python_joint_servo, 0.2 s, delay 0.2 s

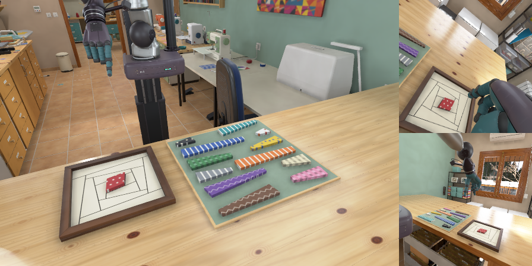R joints 40 3 10 118 35 31 -56, 451 -144 331, 0 0 -100, 100 0 0, 72, tips 15 -12 123, 15 106 124, 6 44 75, -10 40 66, -21 39 60. Torso joints 872. Base. Camera 1268 -83 536, -83 23 -51, 29 96 -3
arm.servo_j([0.700, 0.051, 0.179, 2.056, 0.603, 0.540, -0.970])
arm.gripper.move(0.072)
arm.move_thumb(0.015, -0.012, 0.123)
arm.move_index(0.015, 0.106, 0.124)
arm.move_middle(0.006, 0.044, 0.075)
arm.move_ring(-0.010, 0.040, 0.066)
arm.move_little(-0.021, 0.039, 0.060)
torso.move(0.872)
base.move(0.000, 0.000, 0.000)

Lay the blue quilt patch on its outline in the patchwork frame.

arm.servo_j([0.706, 0.049, 0.175, 2.058, 0.612, 0.546, -0.983])
arm.move_index(0.016, 0.106, 0.124)
arm.move_middle(0.006, 0.044, 0.074)
base.move(0.022, 0.033, 0.104)
